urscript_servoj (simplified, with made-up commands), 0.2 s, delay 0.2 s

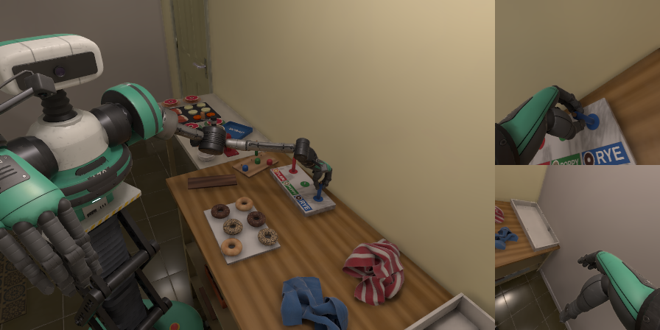R joints -5 132 36 100 117 -71 33, 447 -262 537, 0 0 -100, 100 0 0, 96, tips 15 -12 123, 21 106 124, 4 106 125, -13 107 122, -28 104 102. L joints 30 47 -7 64 16 -71 51, 511 625 91, -1 2 -100, -47 -88 -1, 8, tips 15 -36 124, 23 -60 125, 7 -59 125, -9 -40 63, -21 -39 57. Torso joints 372. Base. Camera 785 -368 841, -44 71 -55, 85 53 0
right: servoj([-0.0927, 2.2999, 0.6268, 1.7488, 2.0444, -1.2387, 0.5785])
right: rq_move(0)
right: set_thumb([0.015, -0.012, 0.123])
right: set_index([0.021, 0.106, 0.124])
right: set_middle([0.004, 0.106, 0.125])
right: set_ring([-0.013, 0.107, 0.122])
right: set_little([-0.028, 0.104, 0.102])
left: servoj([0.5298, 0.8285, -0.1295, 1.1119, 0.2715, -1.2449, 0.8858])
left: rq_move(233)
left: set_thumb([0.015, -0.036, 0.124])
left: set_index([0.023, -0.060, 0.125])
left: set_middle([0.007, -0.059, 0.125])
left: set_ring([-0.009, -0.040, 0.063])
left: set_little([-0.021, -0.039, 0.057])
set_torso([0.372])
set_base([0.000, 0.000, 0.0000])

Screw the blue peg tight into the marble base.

right: servoj([-0.0953, 2.3003, 0.6263, 1.7462, 2.0438, -1.2376, 0.5765])
left: servoj([0.4589, 0.9446, -0.0631, 1.0185, 0.9399, -0.9675, -0.1634])
left: rq_move(255)
left: set_thumb([0.017, -0.053, 0.118])
left: set_index([0.022, -0.052, 0.123])
left: set_middle([0.006, -0.051, 0.122])
left: set_ring([-0.010, -0.041, 0.059])
left: set_little([-0.021, -0.040, 0.054])
set_base([0.000, 0.000, -0.0005])
